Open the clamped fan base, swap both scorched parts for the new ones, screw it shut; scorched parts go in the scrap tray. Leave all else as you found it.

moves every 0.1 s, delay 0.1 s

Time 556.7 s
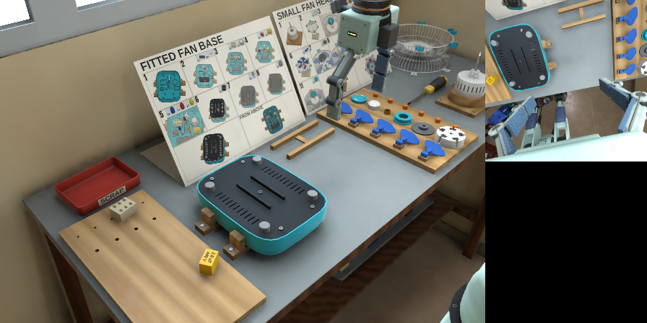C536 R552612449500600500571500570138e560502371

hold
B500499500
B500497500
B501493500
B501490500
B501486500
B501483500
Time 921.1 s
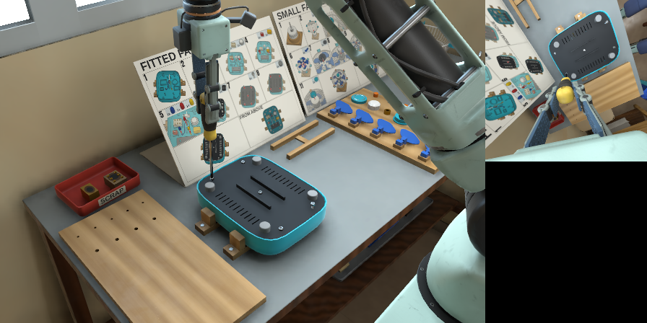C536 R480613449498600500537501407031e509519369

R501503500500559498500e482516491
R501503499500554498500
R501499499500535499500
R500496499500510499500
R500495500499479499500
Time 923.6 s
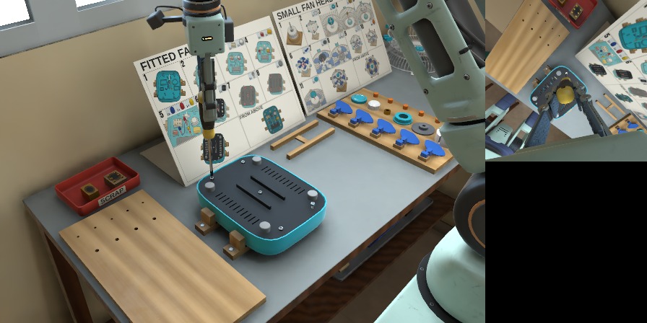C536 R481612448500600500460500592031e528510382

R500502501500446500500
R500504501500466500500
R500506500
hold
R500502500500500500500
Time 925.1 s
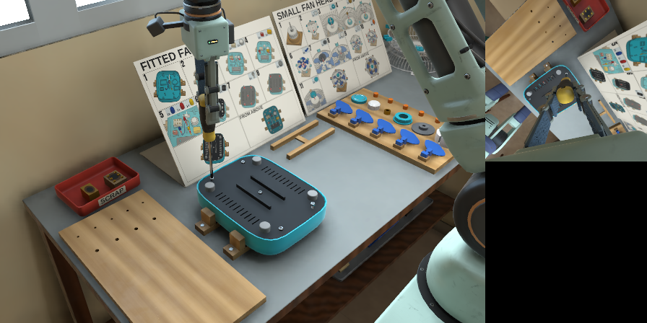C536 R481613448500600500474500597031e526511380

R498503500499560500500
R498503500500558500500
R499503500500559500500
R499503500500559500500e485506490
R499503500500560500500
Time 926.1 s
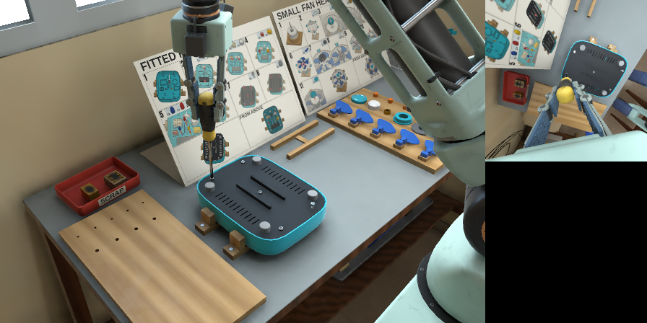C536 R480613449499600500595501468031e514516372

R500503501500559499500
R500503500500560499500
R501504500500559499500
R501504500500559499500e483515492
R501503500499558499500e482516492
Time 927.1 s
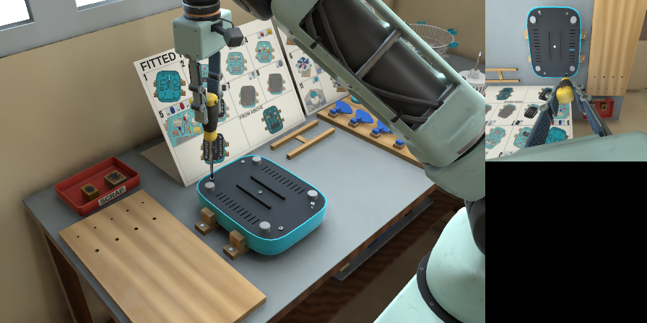C536 R480613449500600501447501415031e501525365

R499499500500444501500
R499499499500442500500
R499499499500443500500e512491507
R499499499500442500500
R500500499500441500500
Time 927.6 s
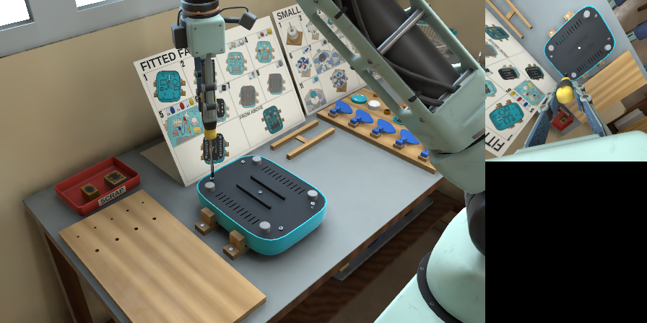C536 R480612449500600500539500408031e508519368

R500499499499443501500
R500499499499443501500
R500499499500442500500e510494506
R501500499501442500500
R501500499500443500500
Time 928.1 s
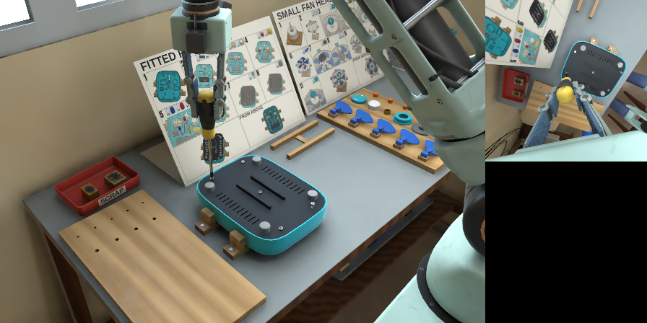C536 R480612448500600500600500493031e515515373

R502499500500442500500
R501499501500443500500
R501500500500442500500
R501499500500442500500
R501500500500443500500e509497506
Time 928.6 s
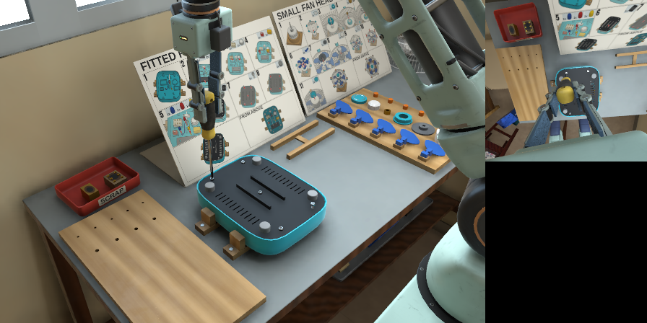C536 R480612448500600500553500585031e522512377

R500500501500442500500
R500500501500441500500
R501499502500443500500
R501500501500442500500
R500502501500447500500
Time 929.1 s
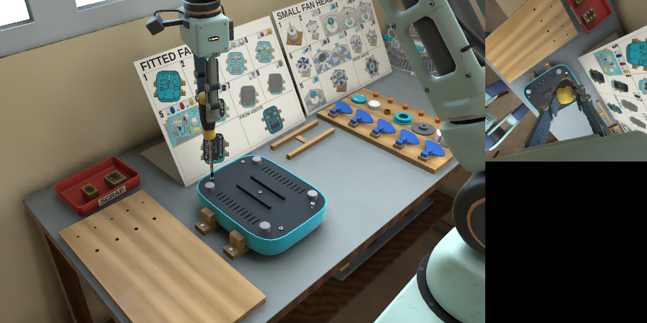C536 R481612449500600500450500587031e528510382

R500504501500465500500
R500506500
hold
R500502500500500500500
hold
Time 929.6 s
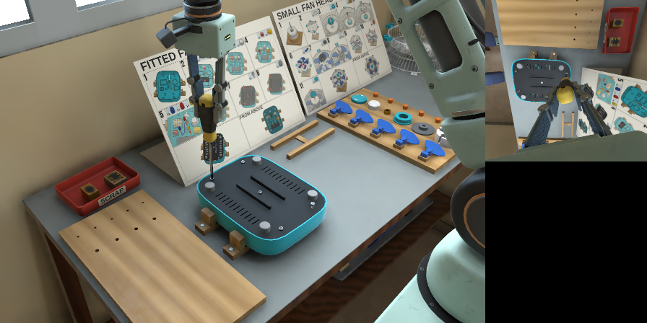C536 R481614449500600500414500551031e530511384

hold
R500502499500525500500
R500502498500549500500e488501490
R499502498500558500500
R498502498500561499500
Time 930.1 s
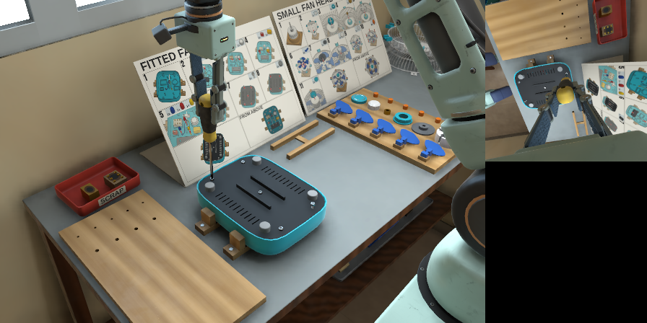C536 R481614449500600500445500583031e527511381

R498502499500560500500
R499502499500560500500
R499503499500560500500
R499503500500556500500
R499502500500536500500
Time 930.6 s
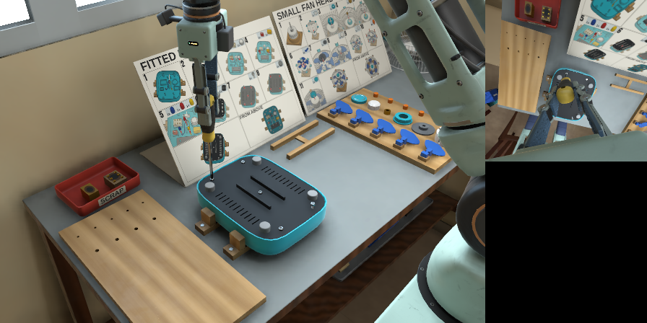C536 R480614448500600500540500592031e523512378

R499502500500515500500
hold
hold
R500502500500522500500e492504496
R499503500500539500500
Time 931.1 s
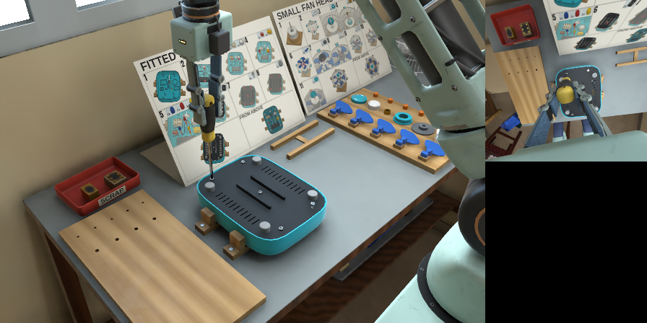C536 R480614448500600500568500573031e520513376

R499503500500530500500
R500503500500512500500
hold
R500503500500504500500
hold
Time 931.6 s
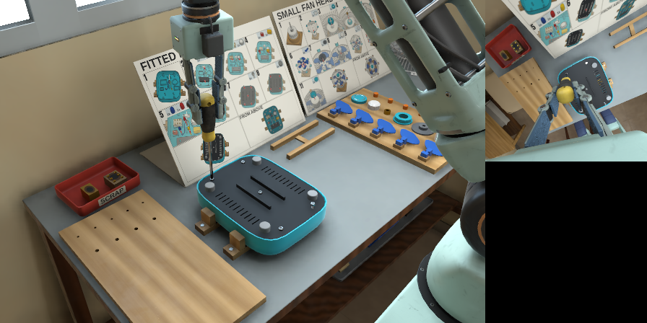C536 R480614448500600500588500548031e518514375

hold
R500501500500498500500
R500500500500493500500
R500497500500493500500
R500493500500496500500
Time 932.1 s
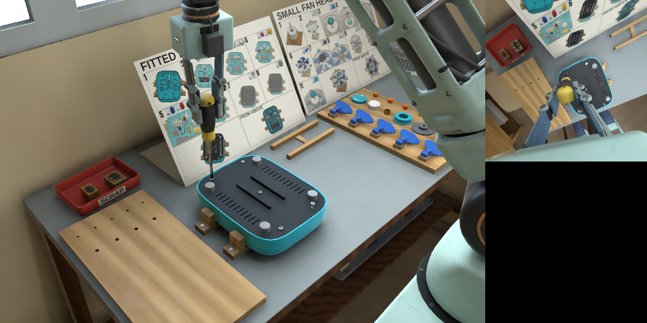C536 R480614448500600500586500552031e519513375

R500487500500491500500
R503484499500481500500
R518488493500468500500
R535494486499456500500
R544497482499450500500
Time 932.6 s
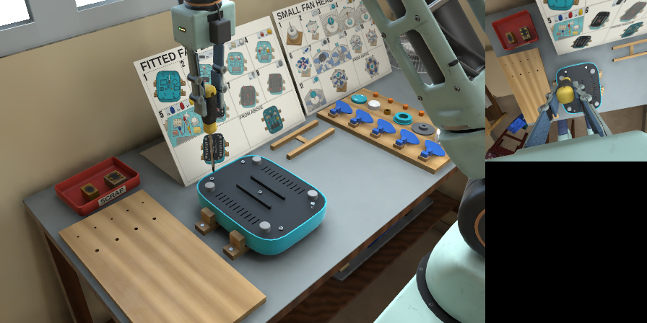C536 R485608446500600500559500581031e528507373

R548499480500447500500
R549500479500446499500
R549499479500446499500
R549500480500445499500
R548500480499447499500
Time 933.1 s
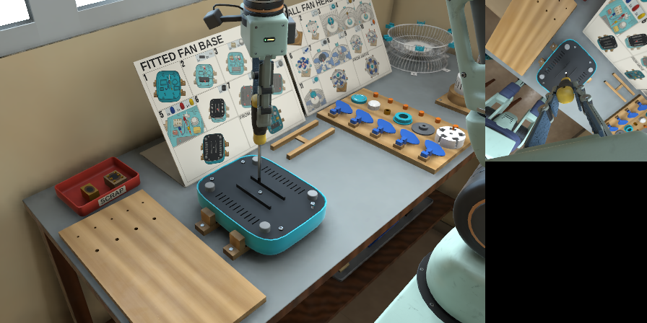C536 R508608436500600500474499597031e545497366

R546499481499449499500
R542500483500453499500
R528502488500464499500
R515504494500475499500
R504504498499488499500
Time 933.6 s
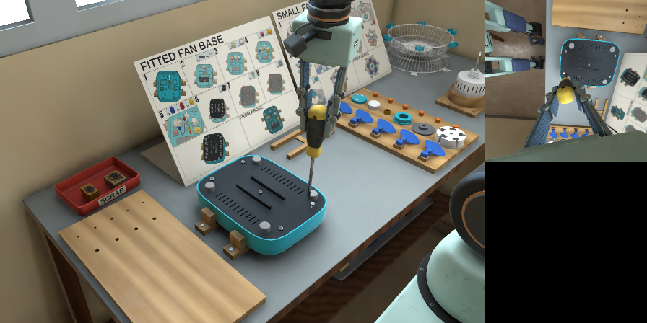C536 R531608426499600501409499542031e560492357

R501503500
R500502500500499500500
hold
hold
R500500500
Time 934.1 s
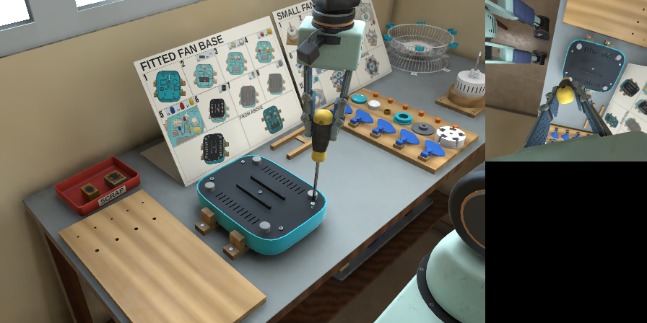C536 R532610426500600500405500532031e560492357

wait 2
R499501500
R499503500
R499505500
R500506500
R500505500
R500502500
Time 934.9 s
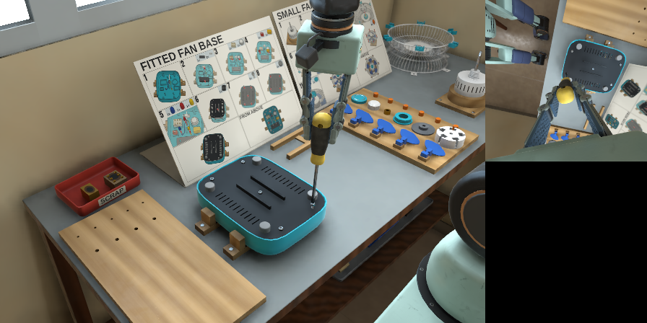C536 R532612426500600500405500532031e559493358

hold
hold
R500502499500524500500
R500502499500548500500
R500502499500558500500
R500502499500560500500
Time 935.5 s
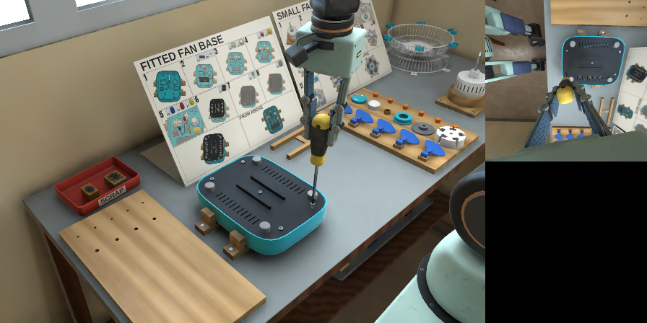C536 R532612425500600500428500570031e559493358

R499502499500559500500
R499502499500559500500
R499502499500559500500
R499502500500559500500
R499502500500560500500e494500499
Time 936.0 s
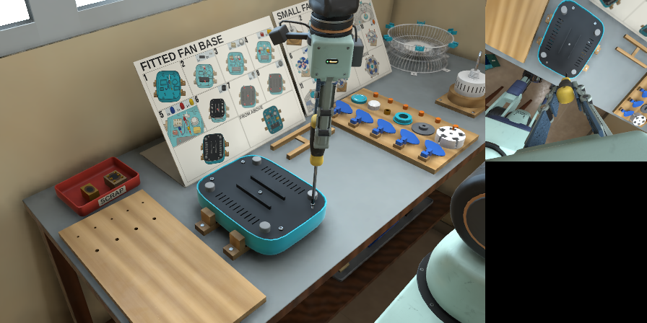C536 R531612425500600500517500599031e558493358

R499502500500558501500
R499502500501558500500
R499502500500559500500
R499502501500558500500
R499502501500558500500
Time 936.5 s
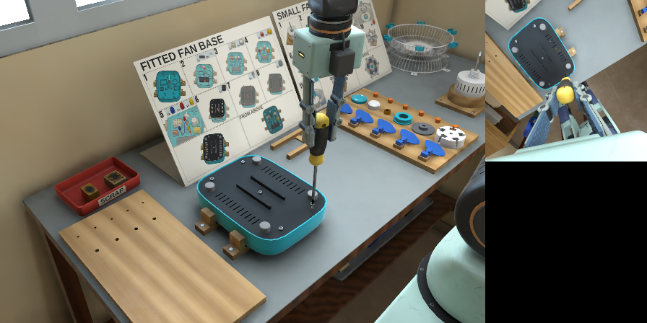C536 R531612425500600500596500529031e557493357

R500502501500559500500
R500502501501559500500
R500502501501558500500
R500502501500559500500
R501502501500560500500
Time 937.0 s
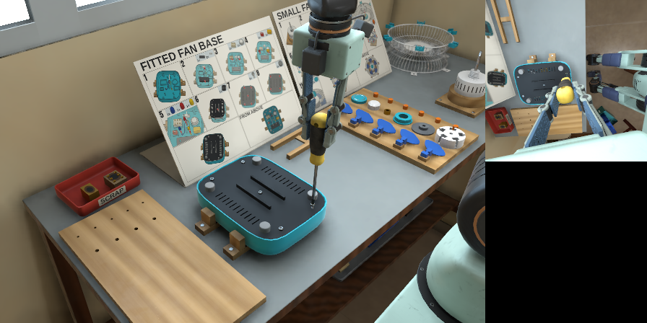C536 R531612425500600500572500430031e555493357

R501502501500559500500
R501502500500558500500
R501501500500554500500e493501497
R500498500500534499500
R500495500500510499500
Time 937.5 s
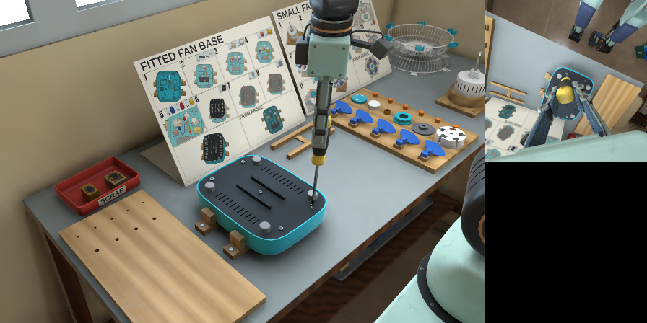C536 R531612426499600500474500404031e553493356

R500495500500478500500
R499497500500454500500
R499499499500444500500
R499500499500443500500
R500500499500442500500
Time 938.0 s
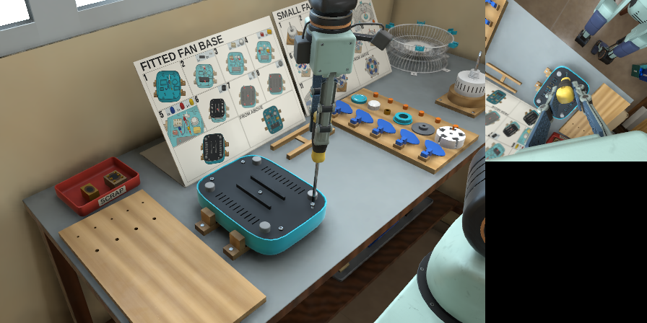C536 R531611426500600500528500404031e555493356

R499499499500442500500
R499500498500442500500
R500500498500443500500
R501500499500443500500
R501499500500442500500
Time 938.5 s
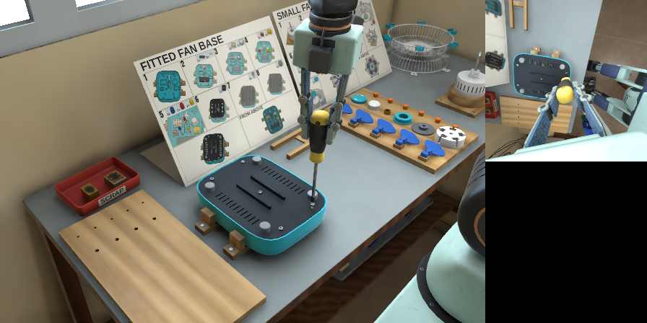C536 R530611425500600500595500469031e557492356

R501500500500441499500
R501500500500441499500
R502500500500441499500
R501499500500443500500
R501500500500443500500
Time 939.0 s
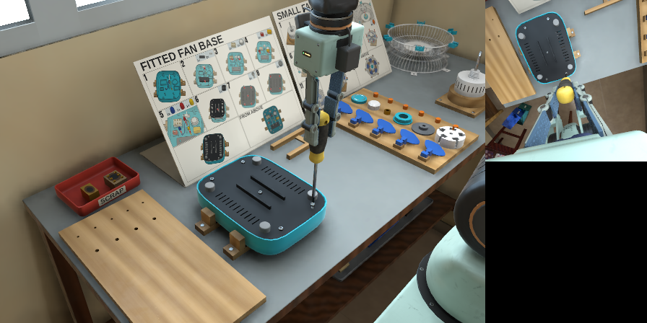C536 R531611425500600500571500570031e558492356

R501500501500442500500
R501500501500441500500
R501499501500441499500
R501500501500442499500
R500500501500442500500
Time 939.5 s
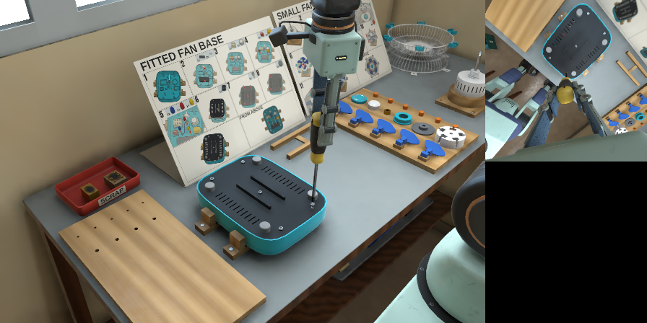C536 R532610425500600500472500596031e559492357

R500501501500442500500
R500502501500447500500
R500504501500465500500
R500506500
hold
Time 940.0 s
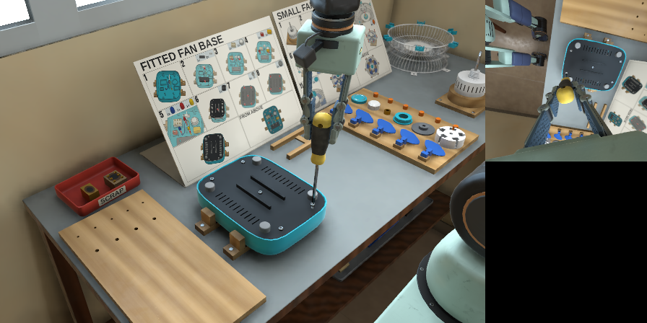C536 R532612426500600500406500534031e559492358

R500502500
hold
hold
R500502500500524500500
R500502499500548500500
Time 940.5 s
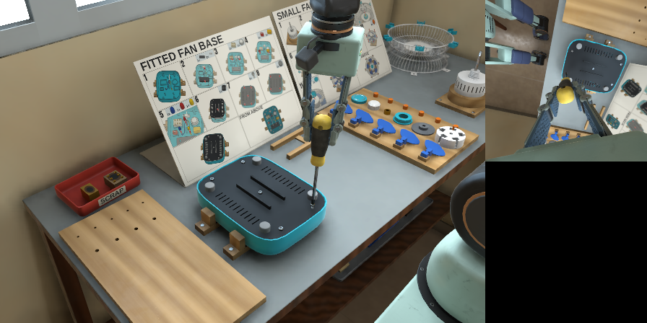C536 R532612426500600500405500532031e559492358

R500502499500558500500
R500502498500560500500
R499502499500559500500
R499502499500559500500
R499502499500559500500
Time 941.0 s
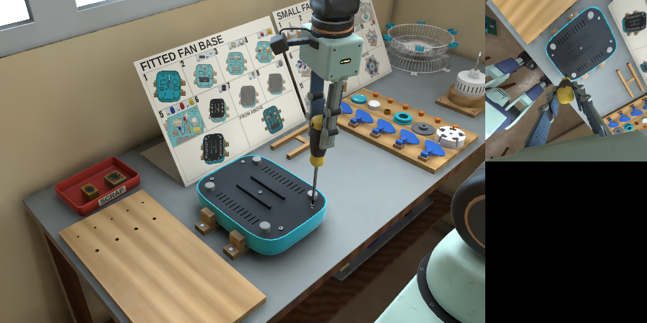C536 R532612425500600500475500597031e558493358

R499502499500559501500
R499502499501558501500
R499502500500559500500e494500498
R498502501500559500500
R498502501500560500500
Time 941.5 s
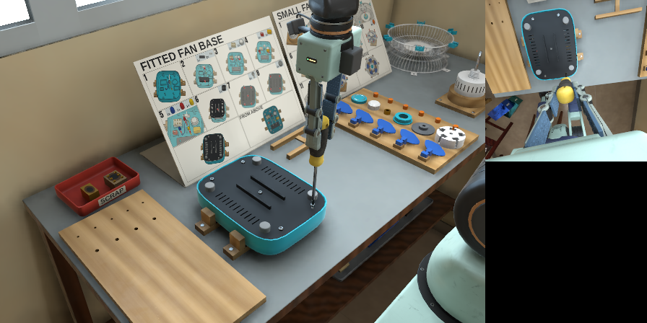C536 R531612425500600500573500568031e557493357

R499502501501559500500
R500502501501560501500
R500502501501558501500
R500502501501559500500
R500502501500559500500
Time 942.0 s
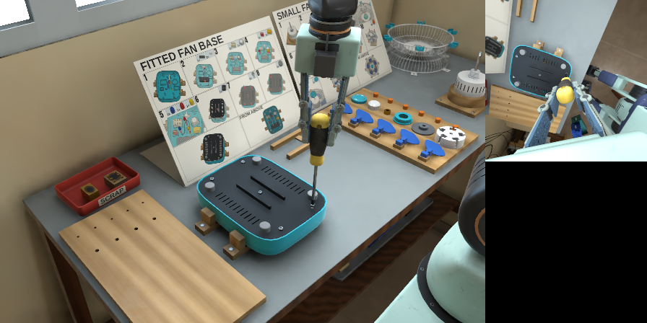C536 R531612425500600500594500466031e555493357

R500502501500560500500
R500502501500559500500
R501502501500559500500e492501497
R501502500500559500500
R501501500501556500500
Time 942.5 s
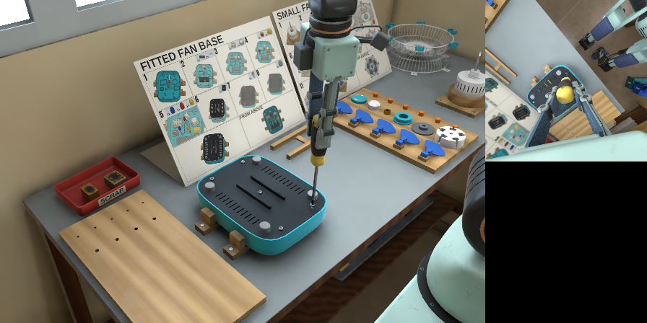C536 R531612426499600500503500400031e552493356

R500498500500535499500
R500495500500510500500
R500495500500478500500
R500497499500455500500
R499499500500445500500
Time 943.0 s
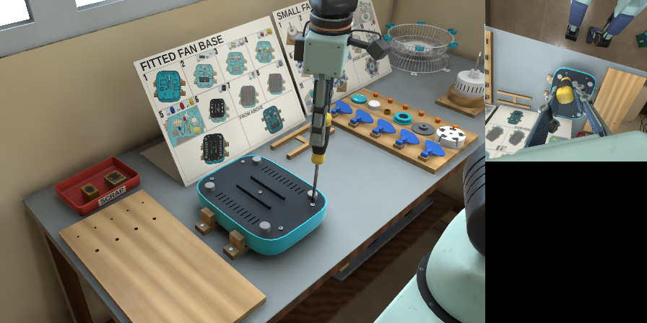C536 R531611426500600500477500403031e553493355

R498500499500442500500
R499500499500442500500
R500500498500442500500
R500500498500443500500
R500499499500441500500
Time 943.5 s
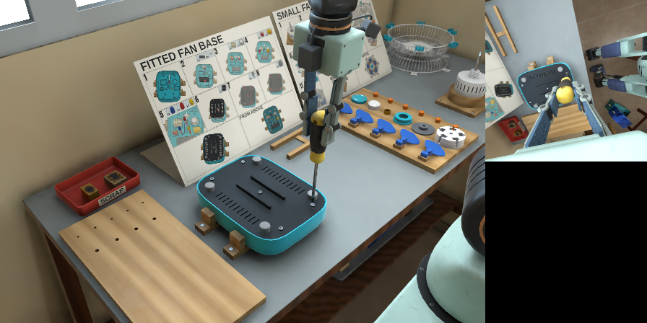C536 R531611425499600500580500440031e556493356

R501499500500441499500
R501500500500441499500
R501500499500442500500
R501500499500443500500
R501499500500442500500
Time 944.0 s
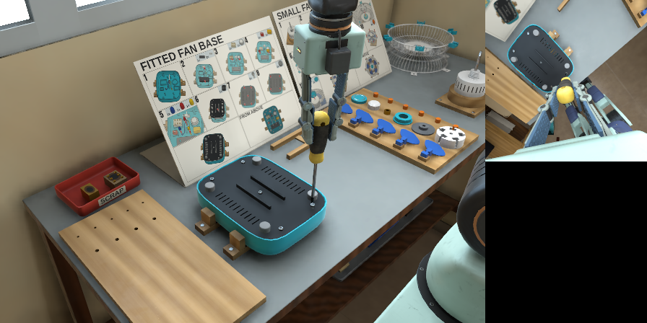C536 R531611425500600500594500533031e557492356

R501500500500442499500
R502500501500441499500
R501500500500442500500
R501499501500442500500
R501500501500442500500
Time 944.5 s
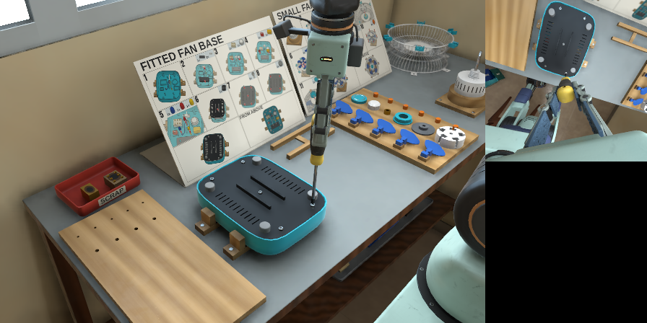C536 R532611425500600500515500599031e558492356

R500500501500441500500
R500500501500443499500
R500500502500441499500
R500502502500446500500
R500505501500467500500
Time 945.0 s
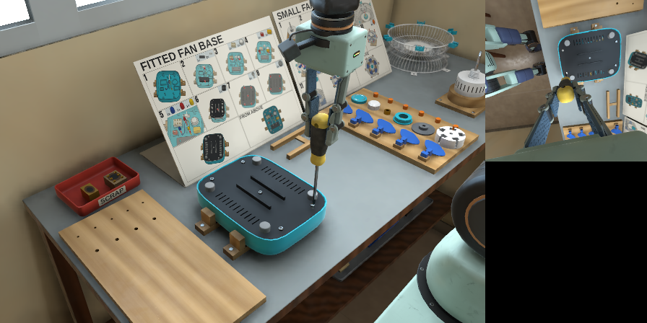C536 R532611425501600500419500558031e559492357

R500506499500488500500
hold
R501504500
hold
hold
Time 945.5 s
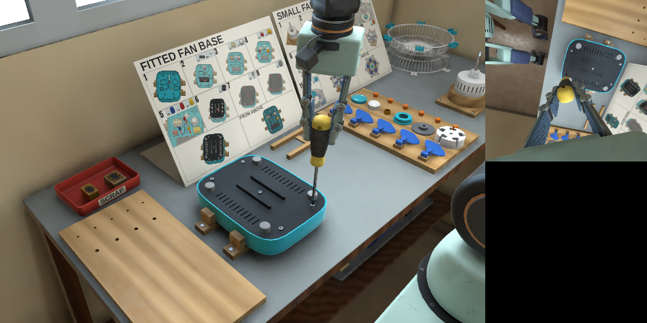C536 R532612426500600501405499532031e558492358

R501500499
R501496499
R501495499
hold
R499499501500500500500
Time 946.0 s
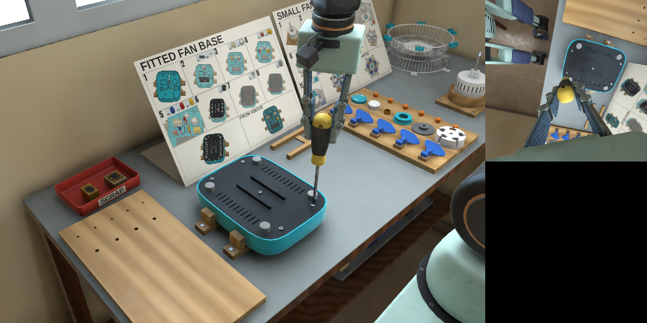C536 R532611425500600500405500533031e559492357

hold
R500500500
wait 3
R499500500
R499501501
R499505501
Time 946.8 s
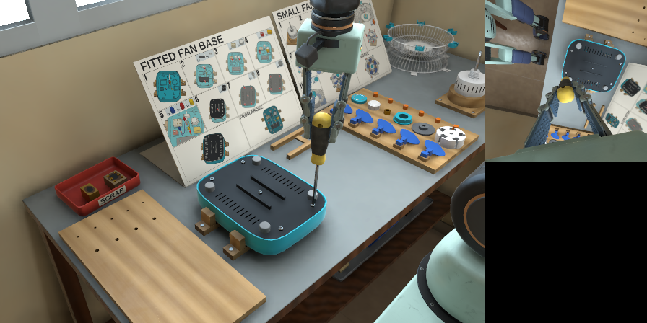C536 R532611426500600500405500533031e559492357

R500508500
R500506499500499500500
hold
hold
R500500500
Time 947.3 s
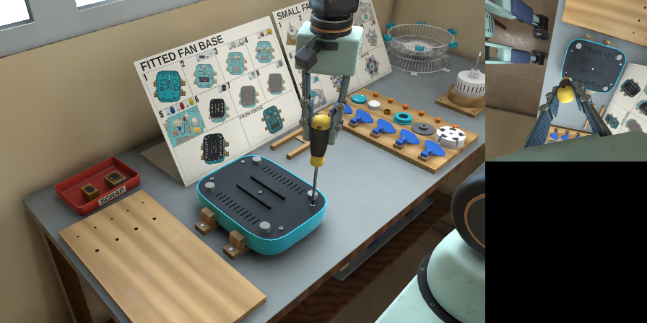C536 R531612426500600500405500532031e558492358

R500496499
R499493495
R497493492
R498497494
R499499498
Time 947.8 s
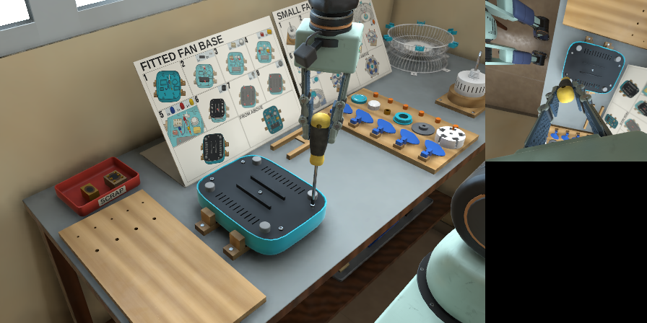C536 R531610424500600500405500532031e560492356

hold
hold
hold
R502500505
R503500509
R502501507
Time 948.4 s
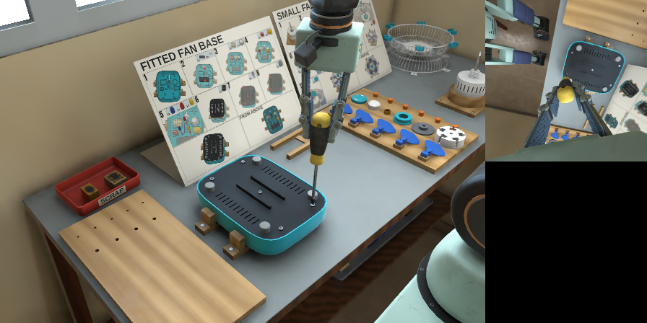C536 R531610425500600500405500532031e560492356

R501504503
R500507500
R500508500
R500505500
hold
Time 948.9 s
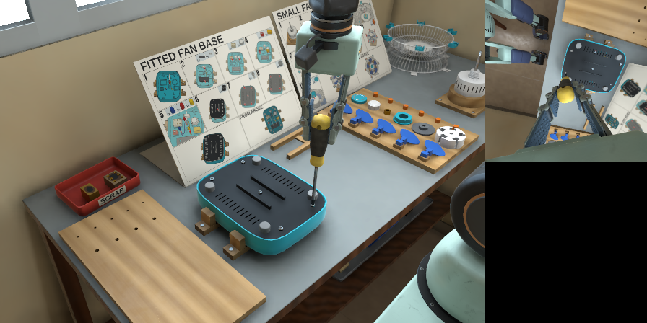C536 R531612426500600500405500532031e558493358

hold
R501503500500524500500
R501502499500548500500
R501502499500559500500
R501502498500559500500
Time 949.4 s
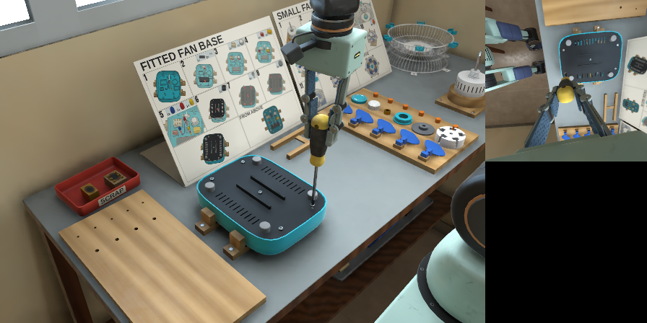C536 R532612426500600500428500569031e558493358

R501502498500560500500e495500497
R501502498500558500500
R500502498500558500500
R500502499500558500500
R499502499500558500500
